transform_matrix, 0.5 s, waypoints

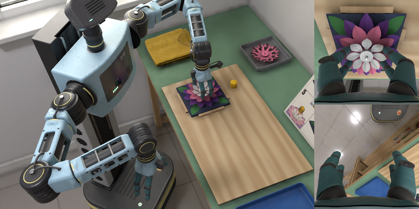R 382 -285 197, 0 0 -100, 0 100 0, 112, tips 19 -66 131, 19 66 131, -19 66 131, -19 -66 131. L 347 247 67, 0 0 -100, 70 -71 0, 70, tips 19 43 131, 19 -43 131, -19 -43 131, -19 42 131. Base. Camera 756 -761 1250, -36 55 -76, 89 44 -10
right matrix: -1.000 0.000 -0.002 0.382 0.000 1.000 0.001 -0.285 0.002 0.001 -1.000 0.197; gripper: 0.112; thumb: 0.019 -0.066 0.131; index: 0.019 0.066 0.131; middle: -0.019 0.066 0.131; ring: -0.019 -0.066 0.131
left matrix: 0.714 0.701 0.001 0.347 0.701 -0.714 0.001 0.247 0.001 0.000 -1.000 0.067; gripper: 0.070; thumb: 0.019 0.043 0.131; index: 0.019 -0.043 0.131; middle: -0.019 -0.043 0.131; ring: -0.019 0.042 0.131
base: 0.000 0.000 0.000

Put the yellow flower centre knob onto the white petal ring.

right matrix: -1.000 0.000 -0.001 0.382 0.000 1.000 0.001 -0.285 0.001 0.001 -1.000 0.197
left matrix: 0.493 0.870 0.002 0.381 0.870 -0.493 0.001 0.280 0.002 0.001 -1.000 0.105; gripper: 0.069; index: 0.019 -0.042 0.131; ring: -0.019 0.043 0.131
